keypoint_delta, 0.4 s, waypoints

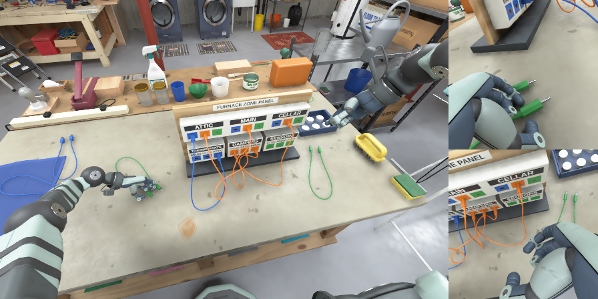R 269 326 372, -76 57 -31, 28 72 64, 20, tips 14 17 91, 14 62 92, 5 37 62, -8 34 55. L -298 677 353, 43 83 -35, -63 -1 -78, 14, tips 14 -20 90, 14 -58 91, 5 -37 62, -8 -34 56. Base. Head -8 49. Camera 677, 0 75 66, 100 0 0

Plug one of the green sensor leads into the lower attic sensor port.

R500500499499496498501503504t500500500i500500500m500500500r500500501 L500504500501500501501500501t500501500i500501501m500500500r499500500 B500500500 E501500
